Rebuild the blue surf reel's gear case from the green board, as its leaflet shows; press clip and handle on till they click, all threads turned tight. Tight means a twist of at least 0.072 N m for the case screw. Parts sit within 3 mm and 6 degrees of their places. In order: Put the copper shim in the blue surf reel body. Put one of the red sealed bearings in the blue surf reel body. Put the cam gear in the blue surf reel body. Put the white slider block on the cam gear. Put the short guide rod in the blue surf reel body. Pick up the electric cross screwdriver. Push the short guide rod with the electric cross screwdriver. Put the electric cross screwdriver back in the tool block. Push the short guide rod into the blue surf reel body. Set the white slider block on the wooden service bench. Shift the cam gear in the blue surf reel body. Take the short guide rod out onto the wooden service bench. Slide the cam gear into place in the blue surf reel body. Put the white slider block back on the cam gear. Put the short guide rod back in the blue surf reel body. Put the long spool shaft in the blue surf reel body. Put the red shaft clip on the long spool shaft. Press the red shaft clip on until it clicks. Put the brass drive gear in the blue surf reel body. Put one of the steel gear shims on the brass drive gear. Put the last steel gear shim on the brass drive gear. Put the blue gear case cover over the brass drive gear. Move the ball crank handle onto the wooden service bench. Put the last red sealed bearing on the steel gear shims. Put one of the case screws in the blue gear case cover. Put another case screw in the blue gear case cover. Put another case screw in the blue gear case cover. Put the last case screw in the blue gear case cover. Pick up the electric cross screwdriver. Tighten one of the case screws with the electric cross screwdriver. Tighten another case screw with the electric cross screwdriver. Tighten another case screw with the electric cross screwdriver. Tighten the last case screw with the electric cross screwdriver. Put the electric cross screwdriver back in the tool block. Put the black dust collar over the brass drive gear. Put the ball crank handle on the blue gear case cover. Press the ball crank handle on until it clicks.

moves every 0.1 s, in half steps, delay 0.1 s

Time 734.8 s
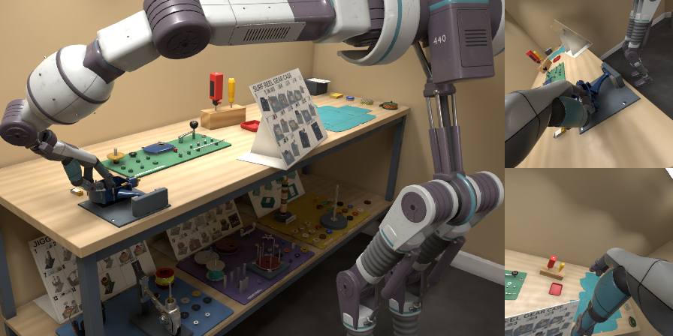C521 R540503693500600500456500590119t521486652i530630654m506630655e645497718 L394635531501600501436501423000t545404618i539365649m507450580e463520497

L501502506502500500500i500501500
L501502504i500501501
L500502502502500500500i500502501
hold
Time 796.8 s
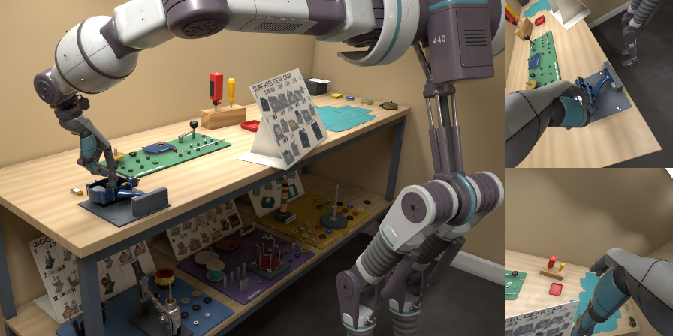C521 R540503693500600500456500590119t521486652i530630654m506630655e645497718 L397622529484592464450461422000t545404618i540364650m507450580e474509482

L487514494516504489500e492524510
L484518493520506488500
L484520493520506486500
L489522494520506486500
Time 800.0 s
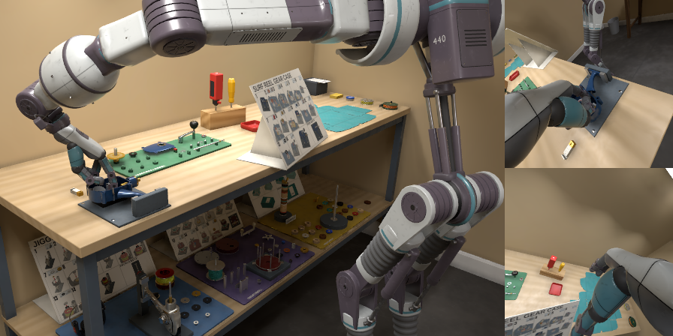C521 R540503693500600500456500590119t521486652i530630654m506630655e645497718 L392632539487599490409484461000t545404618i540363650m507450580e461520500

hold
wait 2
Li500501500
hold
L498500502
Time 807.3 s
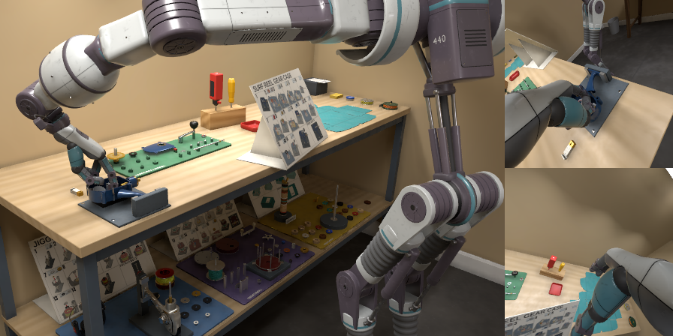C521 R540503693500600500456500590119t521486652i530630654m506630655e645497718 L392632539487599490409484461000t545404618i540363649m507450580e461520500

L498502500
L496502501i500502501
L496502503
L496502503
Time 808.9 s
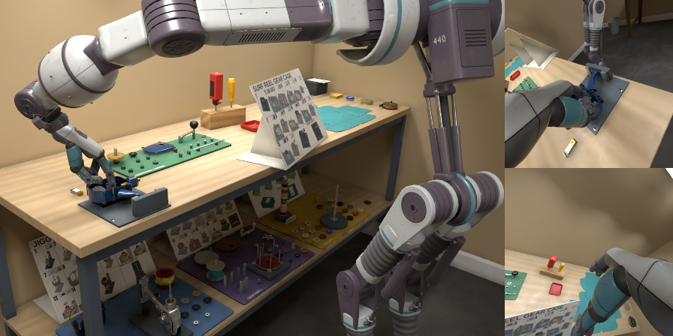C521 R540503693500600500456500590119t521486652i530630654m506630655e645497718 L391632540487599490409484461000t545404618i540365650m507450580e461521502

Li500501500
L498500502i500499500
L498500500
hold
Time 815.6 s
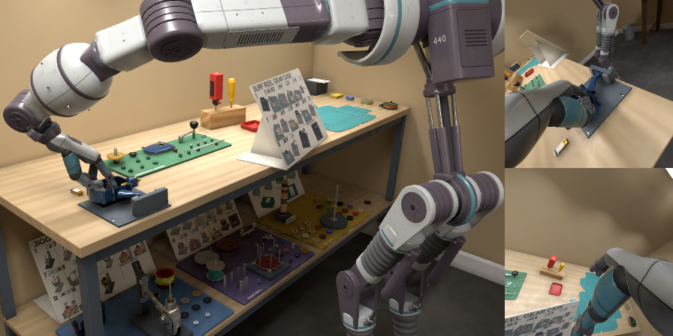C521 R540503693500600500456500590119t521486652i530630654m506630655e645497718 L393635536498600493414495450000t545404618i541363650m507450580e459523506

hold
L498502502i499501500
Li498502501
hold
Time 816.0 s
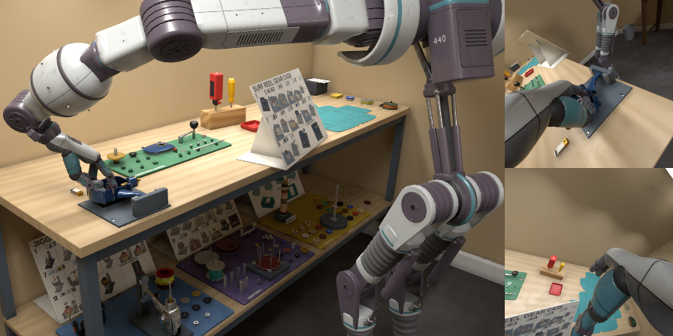C521 R540503693500600500456500590119t521486652i530630654m506630655e645497718 L392635537498600493413495450000t545404618i541363649m507450580e459523506

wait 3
Li498503501
L500498500
L500496500
L498494500
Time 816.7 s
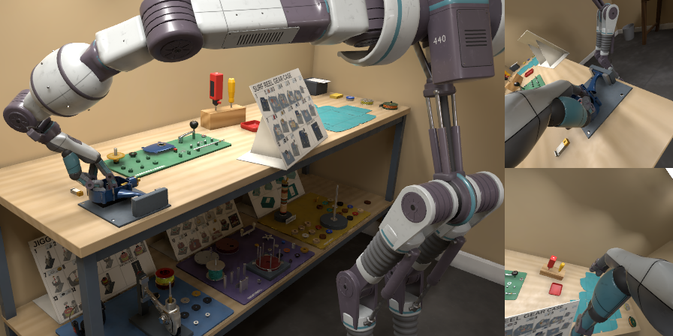C521 R540503693500600500456500590119t521486652i530630654m506630655e645497718 L393634537498600493413495450000t545404618i540364650m507450580e459523506

L500494498500498500500
L500494498500496500500i501499500
L501494496500494500500
L501492496500492500500i501498499
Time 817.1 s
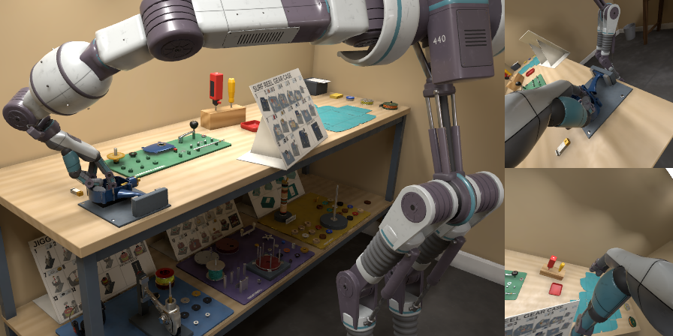C521 R540503693500600500456500590119t521486652i530630654m506630655e645497718 L392633536498600492414495449000t545404618i539366650m507450580e459523505

L501490494500488502500
L498488492500486502500
L498488490500486500500
L499490494500486500500e507498484
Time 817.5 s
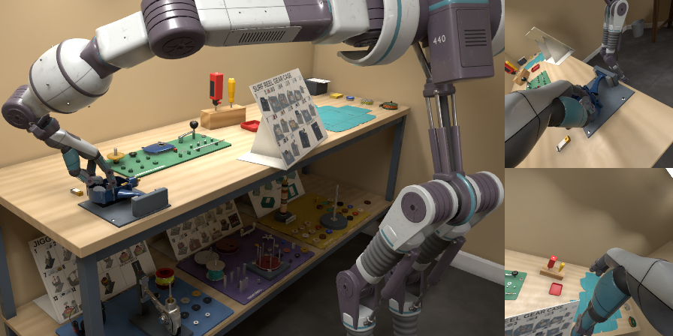C521 R540503693500600500456500590119t521486652i530630654m506630655e645497718 L392631535498600492419494442000t545404618i540364649m507450580e461521502

Re496504501 L497494494498486500500e509500482
L495496493498486500500
L493494495500488502500
L497500494500490502500
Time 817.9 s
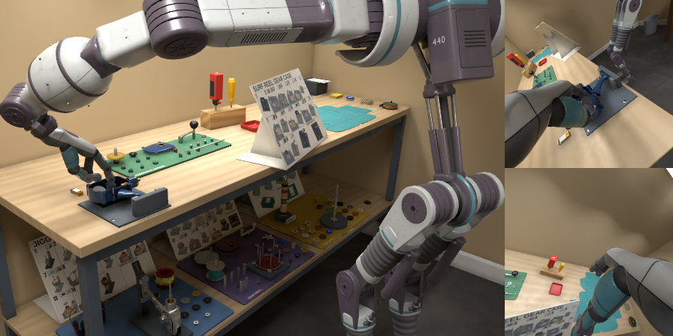C521 R540503693499600500456500590119t521486652i530630654m506630655e644497718 L392629534499600491425493434000t545404618i540364649m507450580e462521499

L498498498500492500500
hold
L498500500500498500500
hold
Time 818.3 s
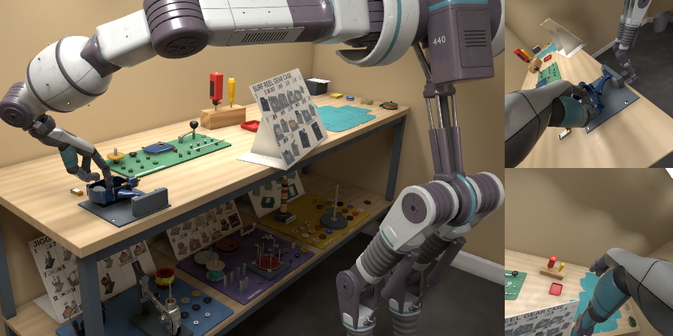C521 R540503693500600500456500590119t521486652i530630654m506630655e644497718 L391629533499600491429493430000t545404618i540364649m507450580e463520498

L500500498
hold
hold
hold
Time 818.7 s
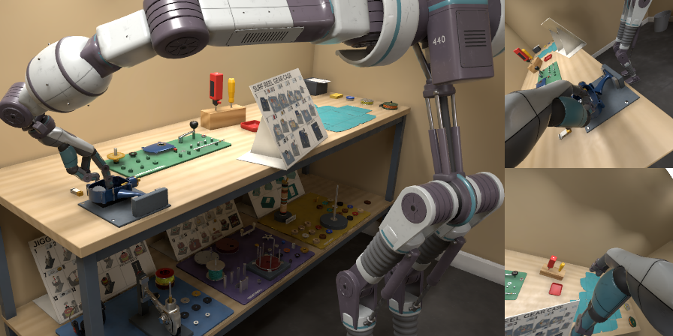C521 R540503693500600500456500590119t521486652i530630654m506630655e644497718 L391629533499600491430493429000t545404618i540364649m507450580e463520498

L500502502502504500500
L501504506502506500500
L502508510502510498500
L500512512504516497500
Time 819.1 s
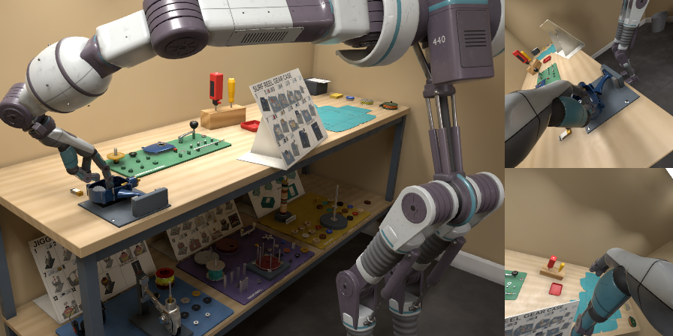C521 R540503693500600500456500590119t521486652i530630654m506630655e644497718 L391630534499600492428494431000t545404618i540364649m507450580e462520498

L498514513504520497500
L496514513504520497500
L497514515503520495500
L498512511503516495500
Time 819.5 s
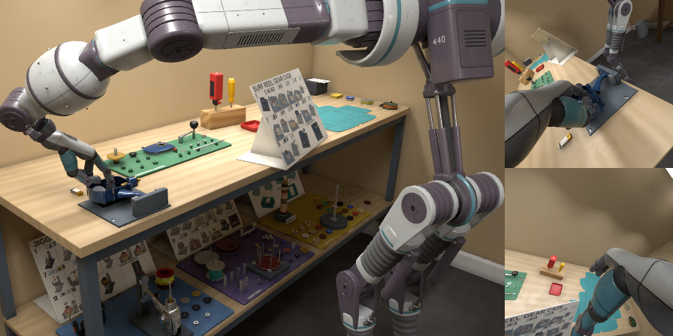C521 R540503693500600500456500590119t521486652i530630654m506630655e644497718 L391632537500600495418498442000t545404618i540364649m507450580e459523504

L498510509502512498500
L499508504502508500500
L498504502500504500500
L500504500
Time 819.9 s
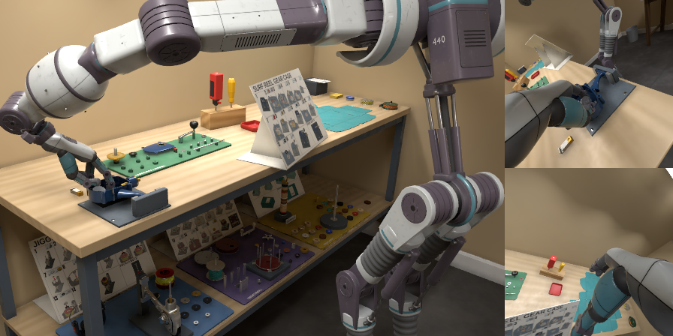C521 R540503693500600500456500590119t521486652i530630654m506630655e644497718 L390635538502600497414500449000t545404618i540364649m507450580e457526510

hold
L500502500
L500502500
Li501500500
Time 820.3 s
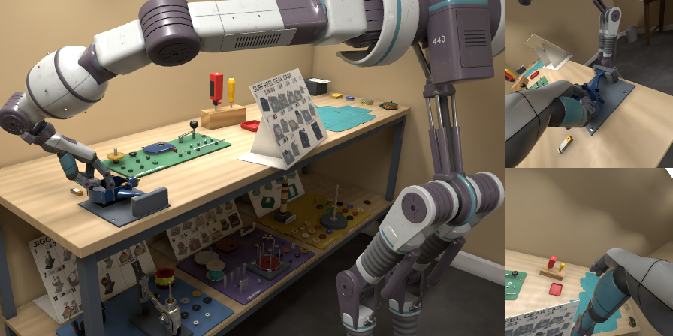C521 R540503693500600500456500590119t521486652i530630654m506630655e644497718 L390635538502600497414500449000t545404618i540364649m507450580e457526511

hold
hold
Li500501501
hold
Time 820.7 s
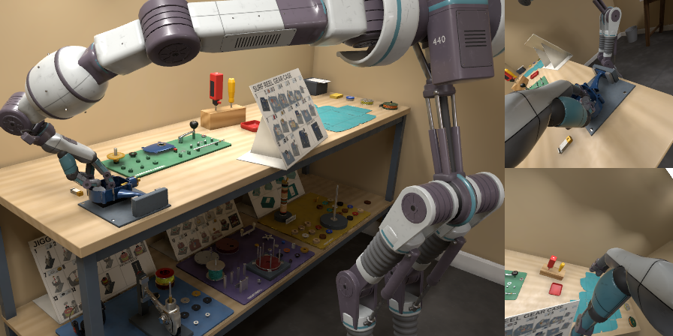C521 R540503693500600500456500590119t521486652i530630654m506630655e644497718 L390635538502600497414500449000t545404618i541363649m507450580e457526511

hold
hold
hold
L502502498
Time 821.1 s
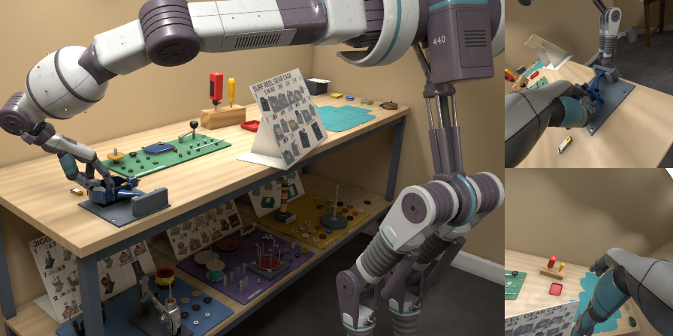C521 R540503693500600500456500590119t521486652i530630654m506630655e644497718 L390635538502600497414500449000t545404618i540364650m507450580e457526511

L504502497
L505500495
hold
L504502497
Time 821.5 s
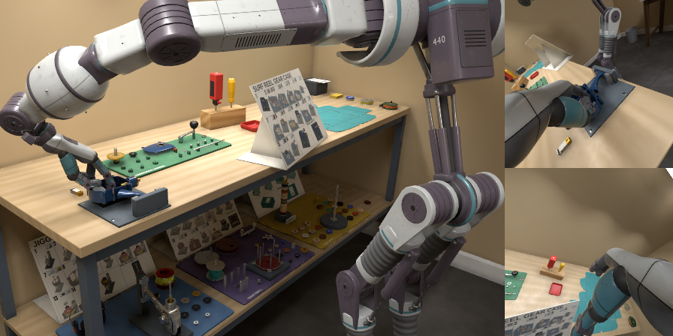C521 R540503693500600500456500590119t521486652i530630654m506630655e644497718 L391635537502600497414500449000t545404618i540364650m507450580e457526510

L502502498i500500499
hold
hold
hold
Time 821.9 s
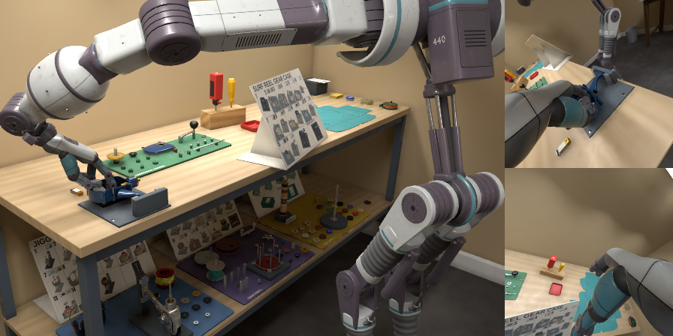C521 R540503693500600500456500590119t521486652i530630654m506630655e644497718 L392635537502600497414500449000t545404618i540364649m507450580e457525509

Li500501501
Li500502501
hold
hold
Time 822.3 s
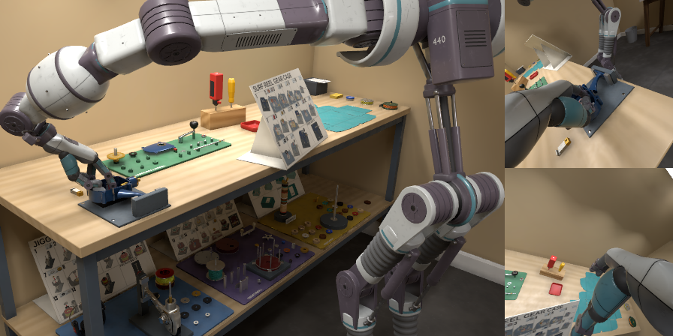C521 R540503693500600500456500590119t521486652i530630654m506630655e644497718 L392635537502600497414500449000t545404618i540364649m507450580e457525509

L500500500
L500498500i500501501
L500496500
L500496500
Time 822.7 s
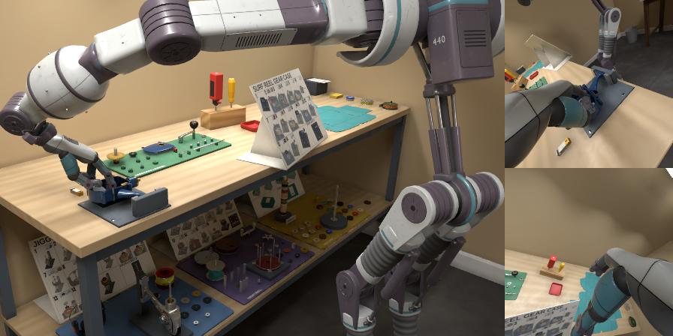C521 R540503693500600500456500590119t521486652i530630654m506630655e644497718 L392635537502600497414500449000t545404618i540365650m507450580e458525509

L498498502i500499500
L497498505
L495500505
hold
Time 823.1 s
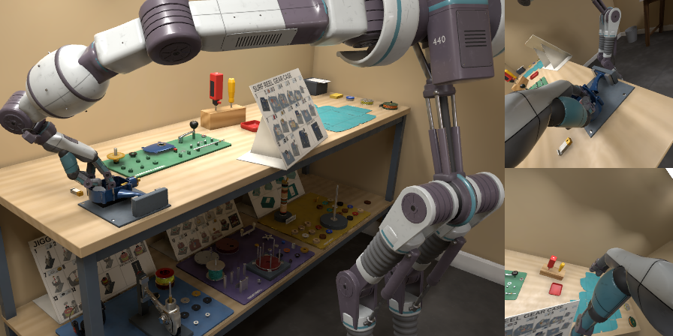C521 R540503693500600500456500590119t521486652i530630654m506630655e644497718 L391634538502600497414500449000t545404618i540364650m507450580e458525509

L498504500
L500504500
L500504500
Li500499499
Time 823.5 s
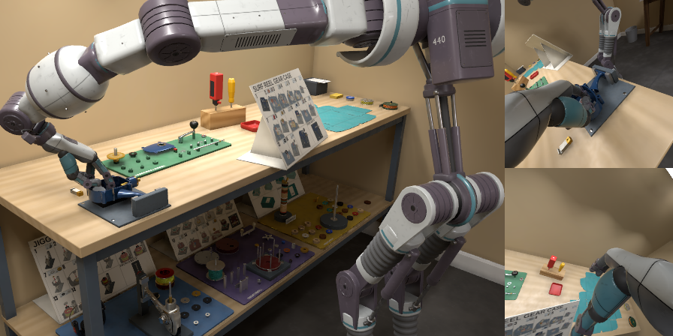C521 R540503693500600500456500590119t521486652i530630654m506630655e644497718 L391635538502600497414500449000t545404618i540364650m507450580e457526510

L500502500
hold
Li500501500
L502502498
hold
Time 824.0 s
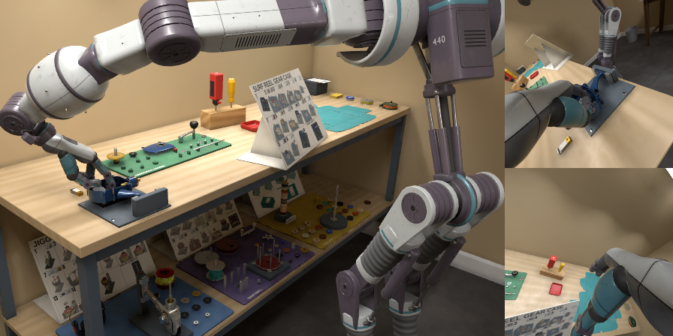C521 R540503693500600500456500590119t521486652i530630654m506630655e644497718 L391635538502600497414500449000t545404618i540363649m507450580e457526510

L503500495
L505500495
L505500495
hold
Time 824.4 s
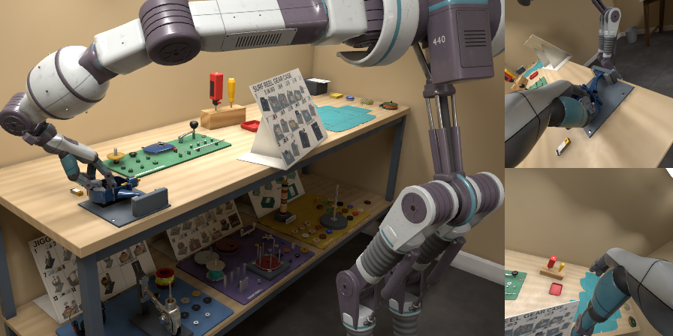C521 R540503693500600500456500590119t521486652i530630654m506630655e644497718 L392635537502600497414500449000t545404618i540363649m507450580e457525509

L502502498
L502502500
Li500501501
hold
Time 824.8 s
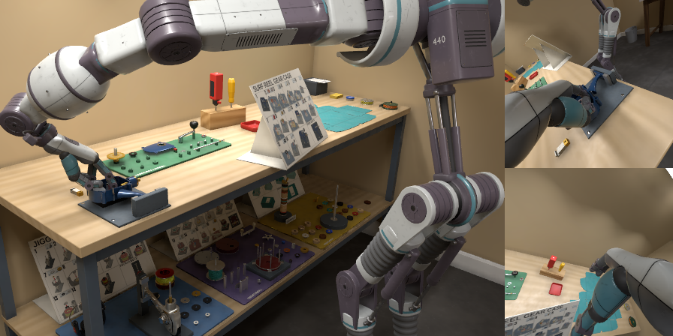C521 R540503693500600500456500590119t521486652i530630654m506630655e644497718 L392635537502600497414500449000t545404618i540364649m507450580e458525508

hold
hold
L500500500
L500498500i499501500
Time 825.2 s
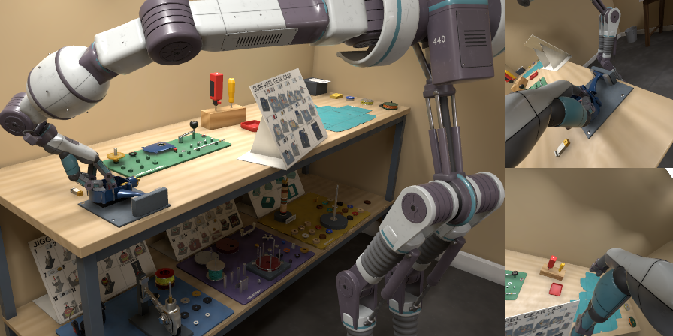C521 R540503693500600500456500590119t521486652i530630654m506630655e644497718 L392635537502600497414500450000t545404618i541364650m507450580e458525508

L498496500
L498496500
L500496500500498500500
L502496498500496500500i500499500
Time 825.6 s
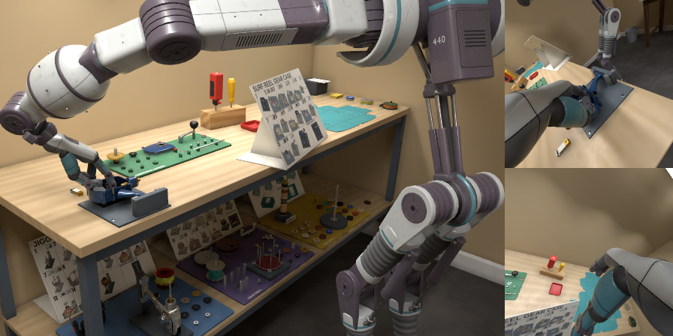C521 R540503693500600500456500590119t521486652i530630654m506630655e644497718 L392634537502600497414500449000t545404618i540365650m507450580e458525508

L501494494498492502500
L502492491498488502500
L502490489498486502500
L502490487498482502500
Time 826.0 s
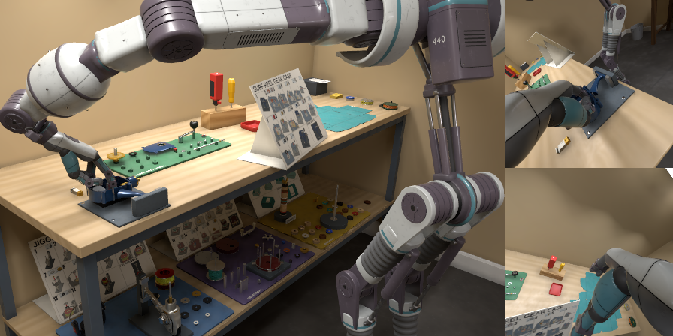C521 R540503693500600500456500590119t521486652i530630654m506630655e644497718 L393633535501600495418498442000t545404618i540364650m507450580e460523504

L501490485496480503500
L499492484496480503500
L497494486498482502500
L497494486498482502500
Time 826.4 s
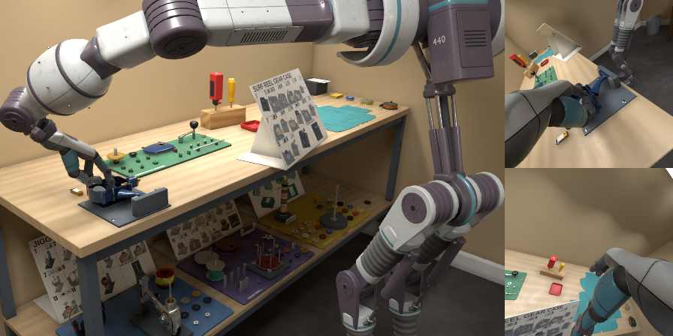C521 R540503693500600500456500590119t521486652i530630654m506630655e644497718 L392631532500600493427495432000t545404618i540364650m507450580e462521499

L497496486498484500500
L496498489498486500500
L497498493498490502500
L499498494498494502500
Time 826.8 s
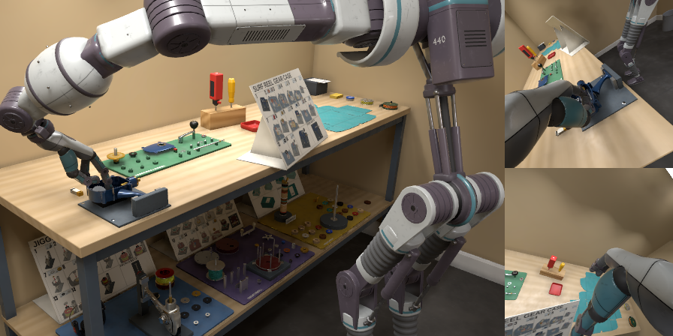C521 R540503693500600500456500590119t521486652i530630654m506630655e644497718 L392630530500600491435493424000t545404618i540364650m507450580e463519497

hold
hold
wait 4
L502500498
L503500495e504504491
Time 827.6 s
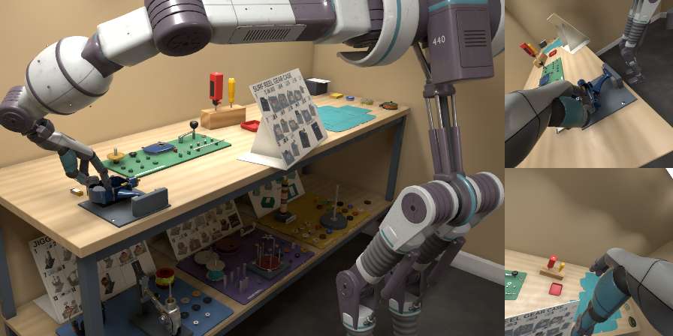C521 R540503693500600500456500590119t521486652i530630654m506630655e644497718 L392630529499600491436493423000t545404618i540364650m507450580e464518495

L503502495498500500500
L501506496
L503510493
L501510496
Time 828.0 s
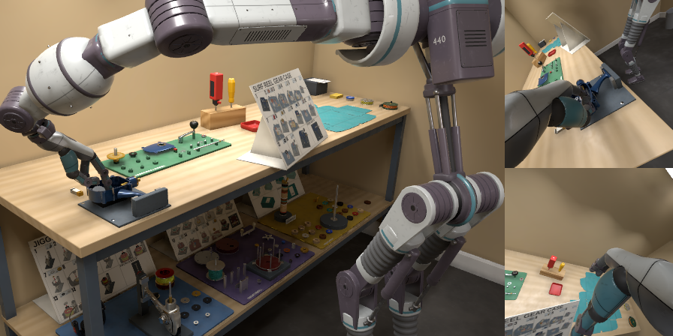C521 R540503693500600500456500590119t521486652i530630654m506630655e645497718 L392631528499600490436492424000t545404618i540364650m507450580e465519494

L502510498
L500512500
L500510500
L500508500
